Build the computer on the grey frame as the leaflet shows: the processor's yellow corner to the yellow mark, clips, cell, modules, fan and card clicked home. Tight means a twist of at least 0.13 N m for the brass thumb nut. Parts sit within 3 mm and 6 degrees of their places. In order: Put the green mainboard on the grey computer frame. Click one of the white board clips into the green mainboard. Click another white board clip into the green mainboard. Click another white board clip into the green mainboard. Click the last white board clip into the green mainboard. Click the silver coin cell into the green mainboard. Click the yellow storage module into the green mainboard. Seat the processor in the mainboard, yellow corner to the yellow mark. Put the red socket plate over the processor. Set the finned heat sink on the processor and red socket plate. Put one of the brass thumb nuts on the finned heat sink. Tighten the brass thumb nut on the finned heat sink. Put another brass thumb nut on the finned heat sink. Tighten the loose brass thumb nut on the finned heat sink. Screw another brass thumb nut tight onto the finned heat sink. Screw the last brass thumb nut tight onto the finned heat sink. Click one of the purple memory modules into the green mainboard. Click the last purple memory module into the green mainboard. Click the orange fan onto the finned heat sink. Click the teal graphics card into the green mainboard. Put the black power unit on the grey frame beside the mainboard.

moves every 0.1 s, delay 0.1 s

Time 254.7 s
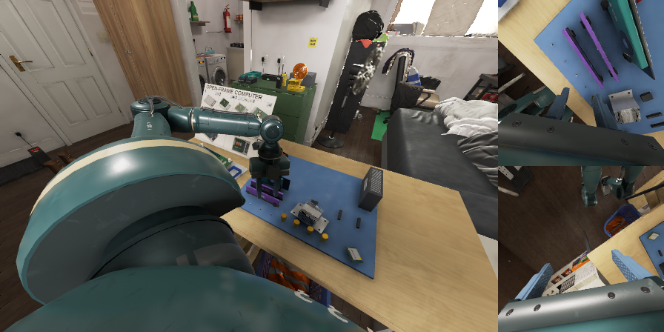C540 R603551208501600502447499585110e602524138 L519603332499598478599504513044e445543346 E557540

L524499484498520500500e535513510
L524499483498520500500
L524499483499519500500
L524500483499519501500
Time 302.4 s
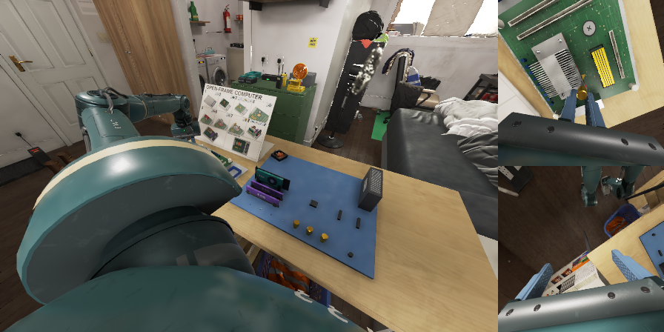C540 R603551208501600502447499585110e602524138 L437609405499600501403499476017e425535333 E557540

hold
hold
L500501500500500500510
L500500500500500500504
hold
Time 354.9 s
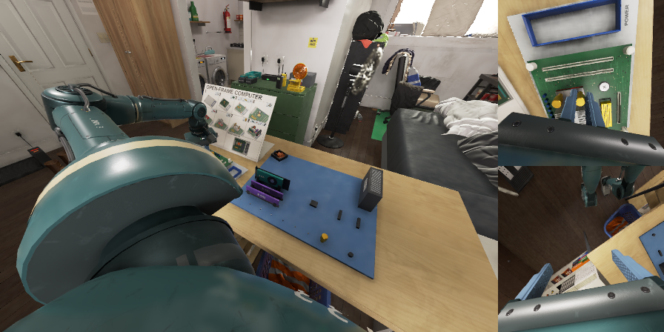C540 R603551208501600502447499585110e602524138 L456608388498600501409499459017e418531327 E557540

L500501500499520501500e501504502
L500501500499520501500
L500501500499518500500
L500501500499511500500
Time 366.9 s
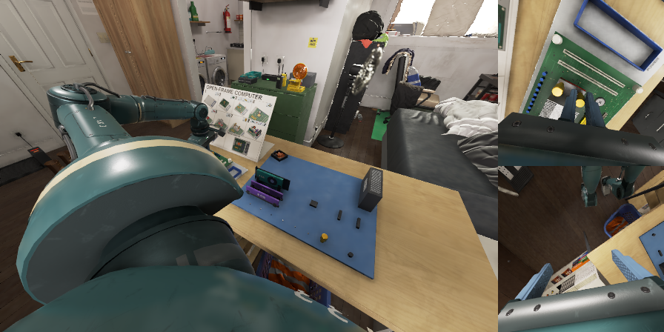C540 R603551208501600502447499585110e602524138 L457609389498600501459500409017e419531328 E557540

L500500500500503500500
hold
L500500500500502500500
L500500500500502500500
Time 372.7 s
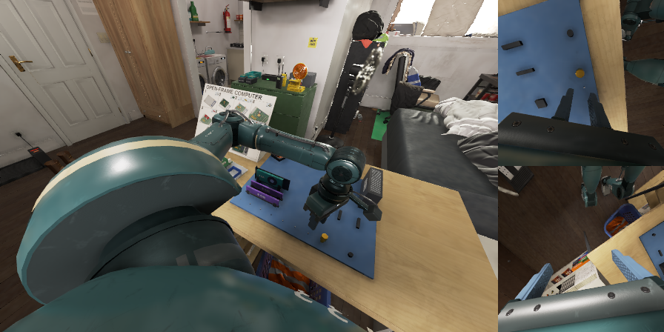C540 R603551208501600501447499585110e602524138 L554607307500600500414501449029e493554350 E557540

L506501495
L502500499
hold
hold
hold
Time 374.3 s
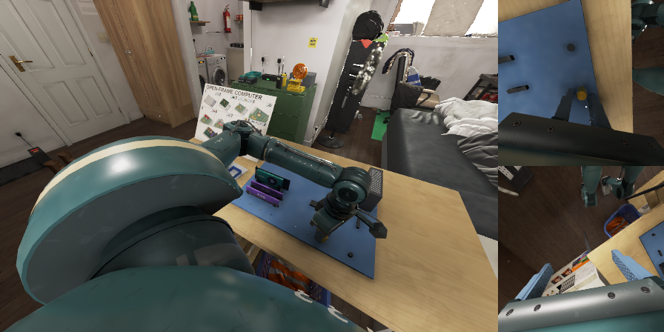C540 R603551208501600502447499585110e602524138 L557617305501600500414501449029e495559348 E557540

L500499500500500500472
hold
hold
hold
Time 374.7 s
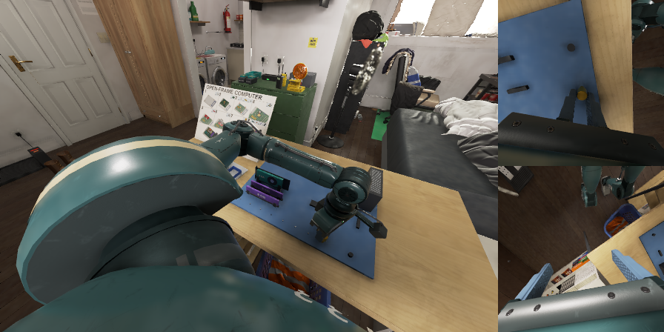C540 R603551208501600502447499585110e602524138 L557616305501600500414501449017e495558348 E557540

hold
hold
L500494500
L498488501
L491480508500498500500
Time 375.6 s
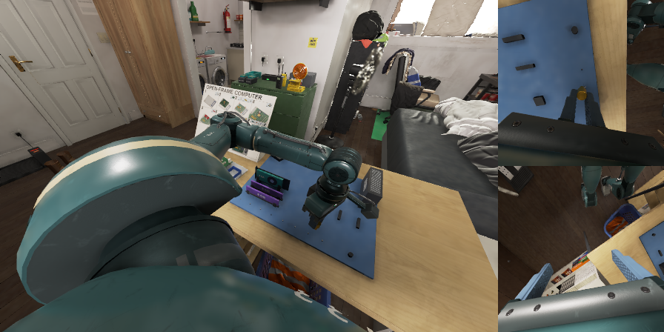C540 R603551208501600502447499585110e602524138 L547606314501600500419501441017e478551352 E557540

L458490538500490501500
L459491537500490501500
L460492537500490501500
L459494537500490500500
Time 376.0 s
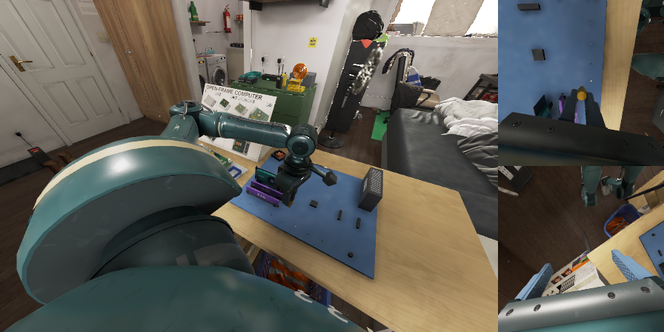C540 R603551208501600502447499585110e602524138 L530602331500600500429500430017e454544350 E557540

L459495538500490500500
L459495538500490500500
L459495539500489501500
L459495539500489501500
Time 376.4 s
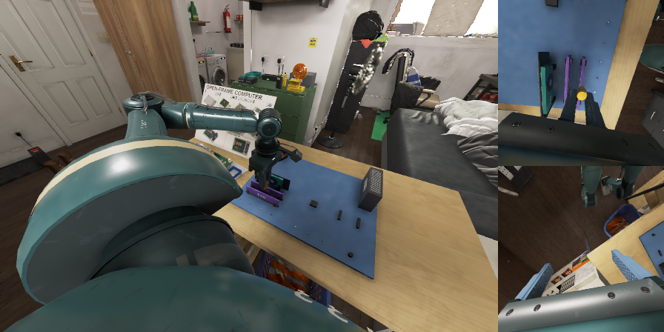C540 R603551208501600502447499585110e602524138 L514600345500600500439500421017e439539343 E557540

L459495538500490500500
L458496538501490500500e476491481
L459496537501490500500e480496483
L459495538500490500500
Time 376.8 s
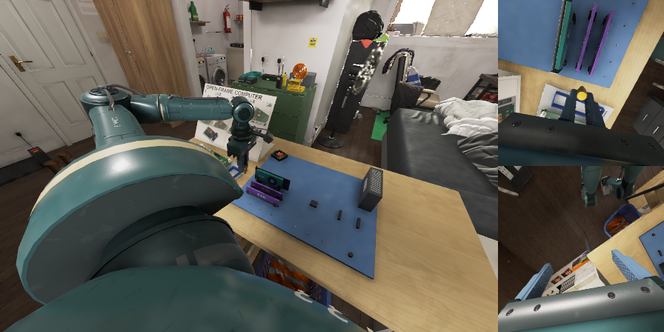C540 R603551208501600502447499585110e602524138 L496598362500600500452500412017e426534335 E557540

L460495538500490501500
L459496539501490501500
L459496539501490500500
L459495539500489500500
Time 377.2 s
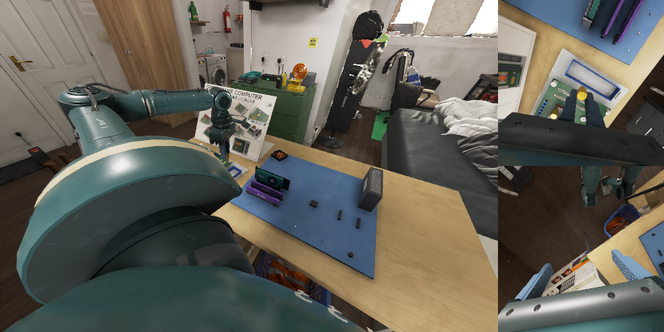C540 R603551208501600502447499585110e602524138 L476596381499600500467500406017e421532330 E557540

L459495538500489501500
L459497538501490501500
L459499539501490500500
L459499539501490500500
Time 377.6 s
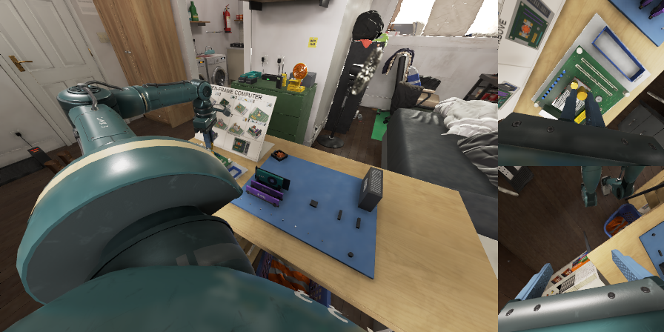C540 R603551208501600502447499585110e602524138 L460594396499600500481500402017e423532331 E557540

L462502537501491501500
L473515526501493501500
L486527514501496501500
L495525506
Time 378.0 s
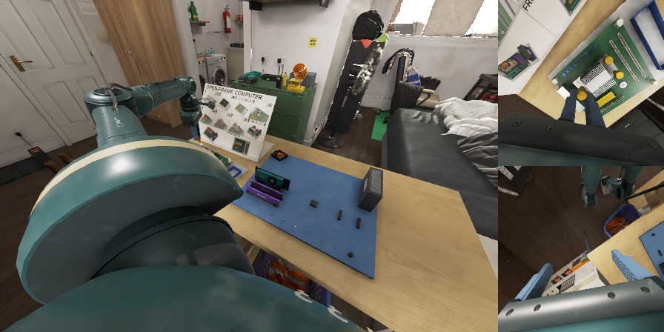C540 R603551208501600502447499585110e602524138 L444598411499600500495500400017e430535338 E557540

L499516502
L501508500500500500500
L501503500
hold
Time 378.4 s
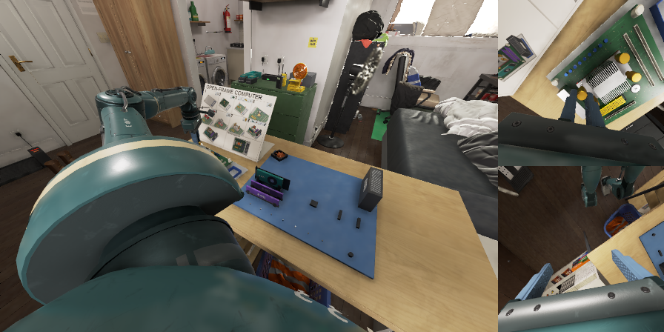C540 R603551208501600502447499585110e602524138 L443604412498600501495500400017e431536339 E557540

hold
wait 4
L500504500
L500509500
L500510500
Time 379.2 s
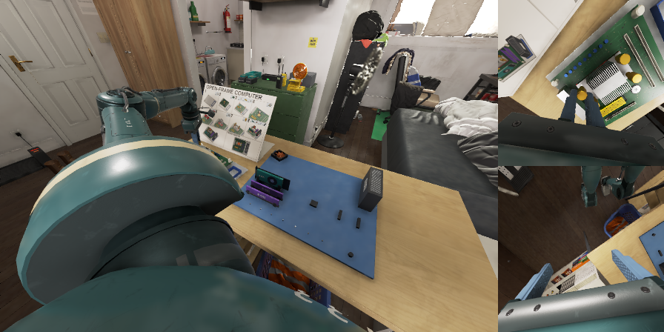C540 R603551208501600502447499585110e602524138 L443605412498600501495500400017e431536339 E557540

L499509500500501500500
L500505500500508500500
L501502501500516500500
L501501502500519500500
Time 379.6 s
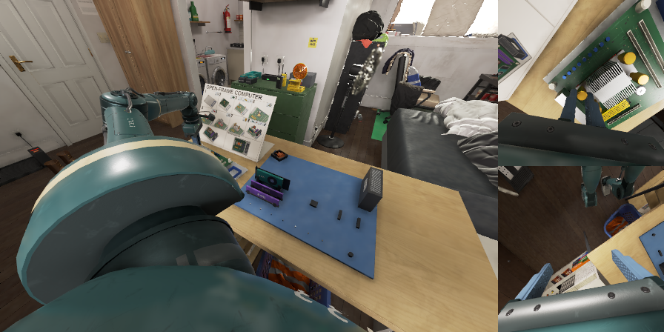C540 R603551208501600502447499585110e602524138 L443608412499600501491501400017e432537339 E557540

L501501502500520500500
L501501502500520500500
L501501501500520500500
L501501501500520500500
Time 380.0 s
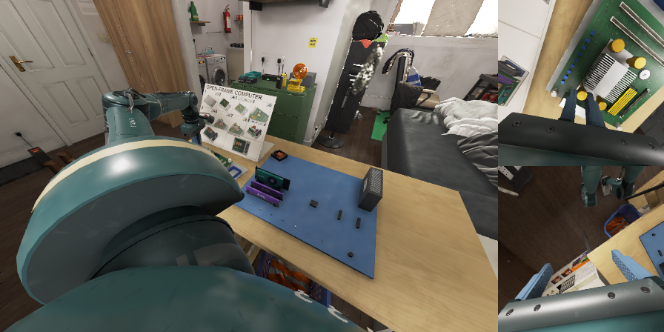C540 R603551208501600502447499585110e602524138 L443608413499600500459500409017e433537340 E557540

L501501501500519500500
L502501501500519500500
L502501501500520500500
L502501501500520500500
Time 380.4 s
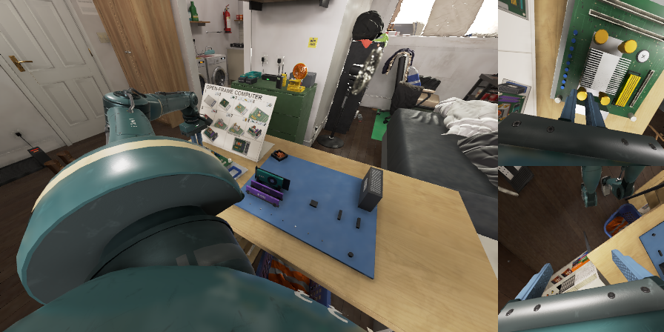C540 R603551208501600502447499585110e602524138 L443608413499600501438500422017e433537340 E557540

L502501501500520500500
L502501501500520500500
L502501501500519500500
L502501501500519500500
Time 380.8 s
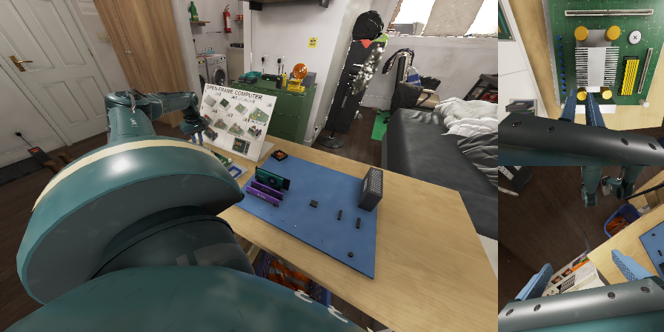C540 R603551208501600502447499585110e602524138 L444608413499600500415499447017e433537340 E557540

L502501501500520500500
L502501501500520500500
L502501501500519500500
L502501501500519500500
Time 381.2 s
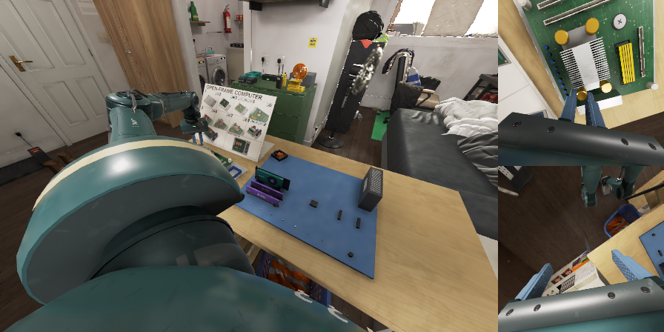C540 R603551208501600502447499585110e602524138 L444608413499600500404499470017e434537341 E557540

L502501501500518500500
L502501501500512500500
hold
hold
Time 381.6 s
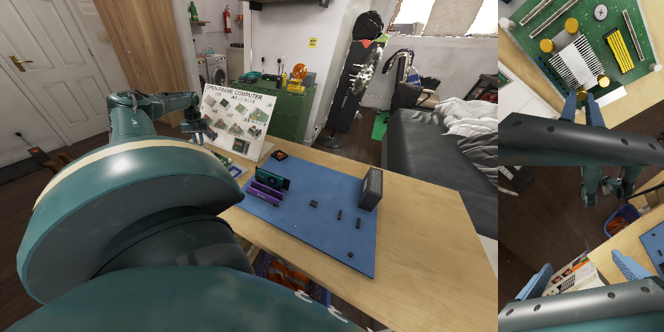C540 R603551208501600502447499585110e602524138 L444608414499600500400499495017e434537341 E557540

L501501500500499500510
L501501500500499500504
L500500500
hold
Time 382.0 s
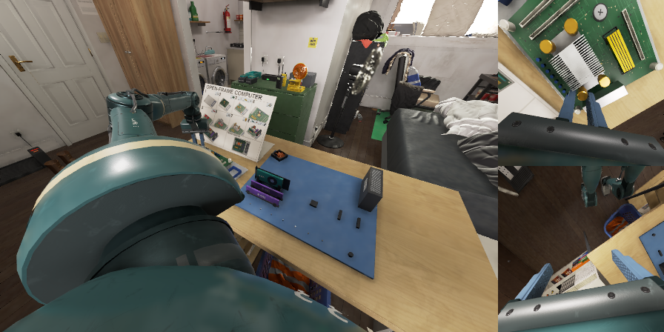C540 R603551208501600502447499585110e602524138 L445609413499600500400499494021e434537341 E557540

L499499500500496500500
L500500500500477500500
L500500500500457500500
L500500500500448500500
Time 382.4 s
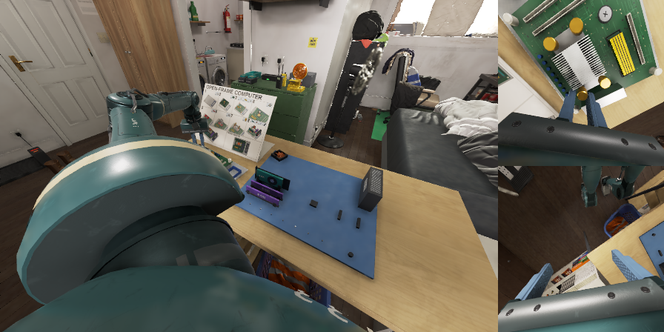C540 R603551208501600502447499585110e602524138 L444608413499600500402499480021e434537341 E557540

L500500499500449500500
L495502497501467499500
L491503494501488499500
L497503490
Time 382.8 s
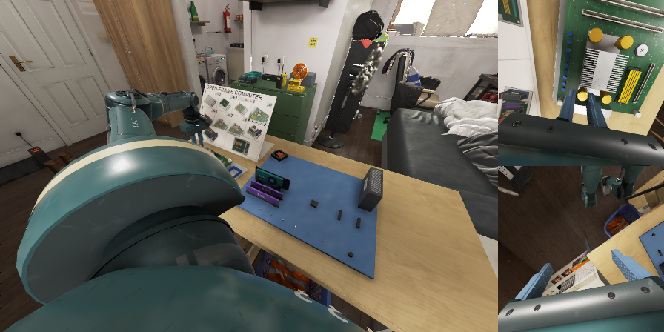C540 R603551208501600502447499585110e602524138 L443609413499600501435500424021e433537340 E557540

L506502488499500501500
L510502495
L510501506
L502501514
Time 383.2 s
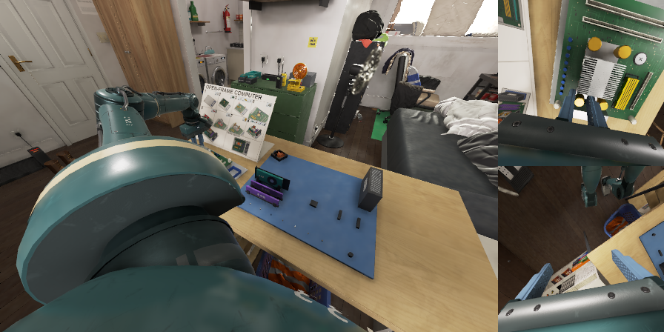C540 R603551208501600502447499585110e602524138 L445609411499600501437500423021e432536340 E557540

L493500514
L489500505
L491500494
L498500486
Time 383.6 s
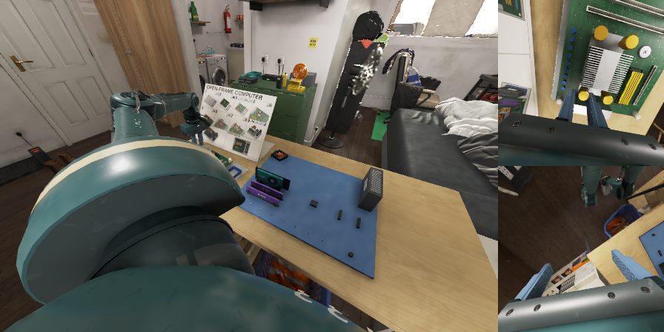C540 R603551208501600502447499585110e602524138 L443609414498600500437499423021e434537341 E557540

L508500486
L511499495
L510499507
L502500514
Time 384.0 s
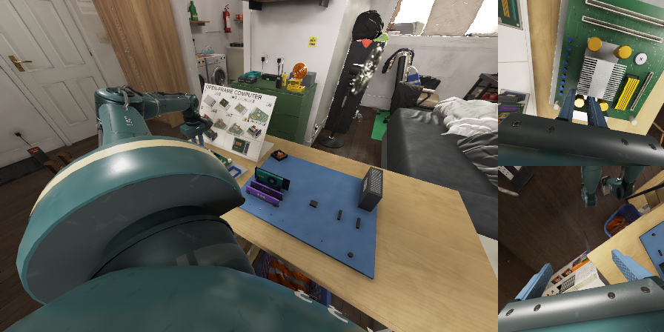C540 R603551208501600502447499585110e602524138 L445609411499600501436500423021e433536340 E557540

L493500514
L490500505
L491500494
L498500487
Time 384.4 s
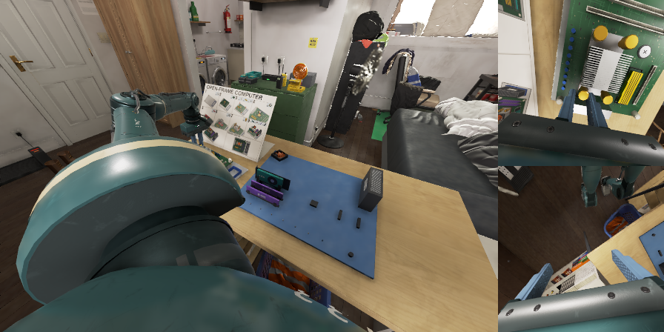C540 R603551208501600502447499585110e602524138 L442609413498600500436499423021e433536340 E557540

L507500486
L511500495
L510500506
L502500514
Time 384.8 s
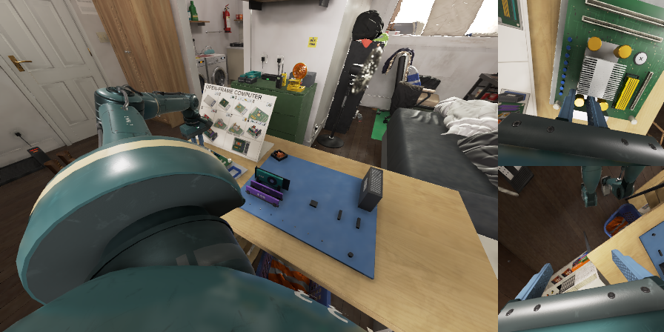C540 R603551208501600501447499585110e602524138 L445609410499600501436500423021e431535339 E557540

L493500514
L490500505
L491500494
L498500486
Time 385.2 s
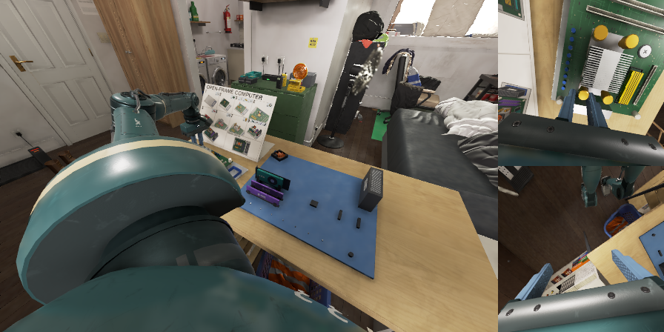C540 R603551208501600502447499585110e602524138 L442610413498600500436499423021e433536340 E557540

L507499486
L511499495
L510499506
L502499514
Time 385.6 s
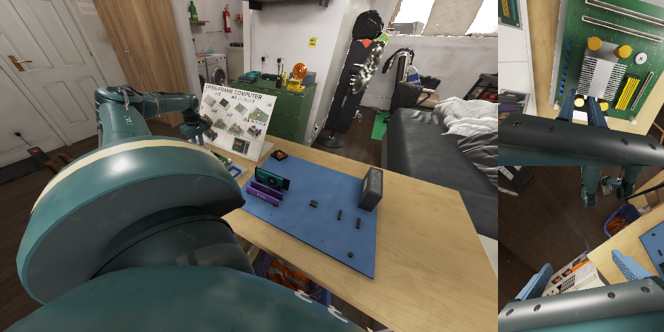C540 R603551208501600501447499585110e602524138 L445610410499600501436500423021e431535338 E557540

L493500514
L489500506
L491500494
L498500487
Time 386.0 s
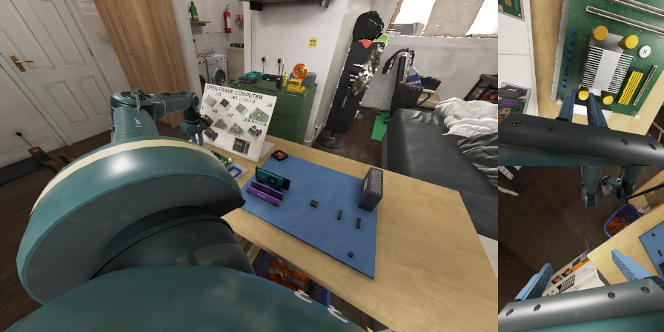C540 R603551208501600502447499585110e602524138 L443609414498600500436499423021e435537341 E557540

L508500486
L511500495
L510500506
L502500514
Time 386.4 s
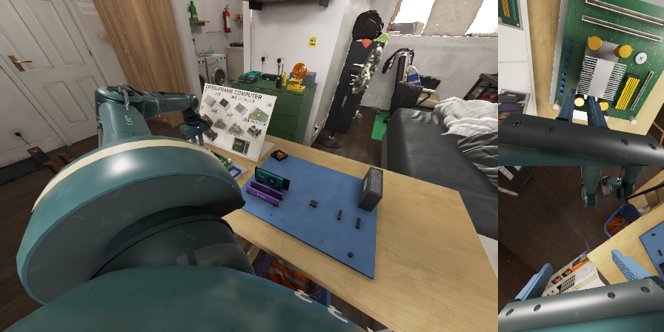C540 R603551208501600502447499585110e602524138 L445609411499600501436500423021e433536340 E557540

L493500514
L490500505
L491500494
L498500487
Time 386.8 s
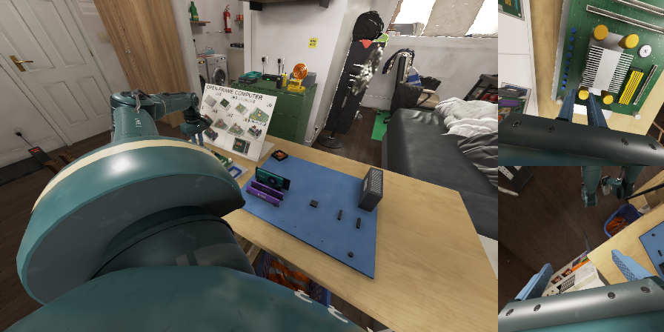C540 R603551208501600502447499585110e602524138 L443610414498600500436499423021e435537341 E557540

L507499486
L511499495
L510499506
L502499514
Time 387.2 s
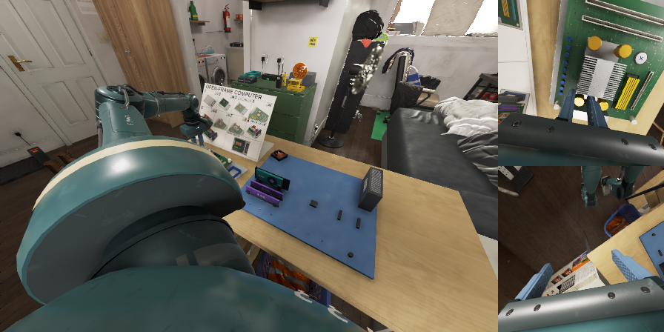C540 R603551208501600501447499585110e602524138 L445610410499600501436500423021e431534339 E557540

L493500514
L490500505
L491500494
L498500487
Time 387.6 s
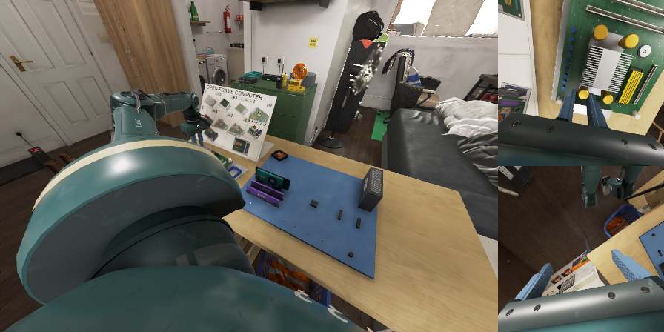C540 R603551208501600502447499585110e602524138 L442609413498600500436499423021e433536340 E557540

L508500486e487494491
L512500494
L510500506
L501500514
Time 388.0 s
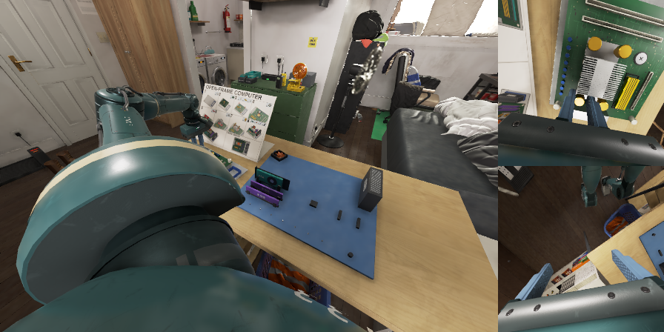C540 R603551208501600501447499585110e602524138 L445610410499600501436500423021e431535338 E557540

L493500514
L490500506
L491500494
L498500486
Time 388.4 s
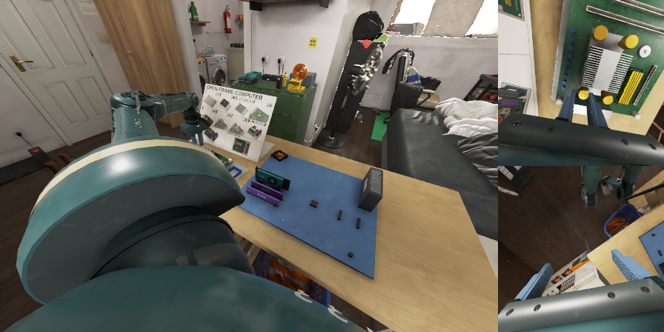C540 R603551208501600502447499585110e602524138 L443610414498600500436499423021e435538341 E557540

L507500486
L511500495
L510499506
L502499514
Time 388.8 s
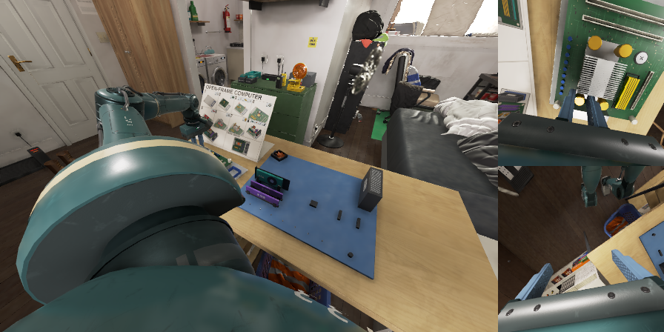C540 R603551208501600502447499585110e602524138 L446610411499600501436500423021e432536340 E557540

L493500514
L489500506
L489500495
L497500488
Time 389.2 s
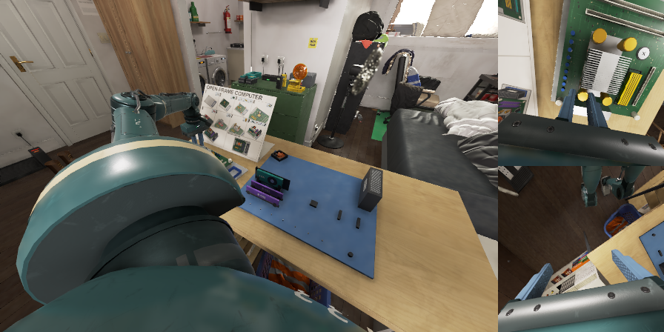C540 R603551208501600502447499585110e602524138 L442610413499600500436499423021e433536340 E557540

L507500486
L512500494
L512500505
L503500513
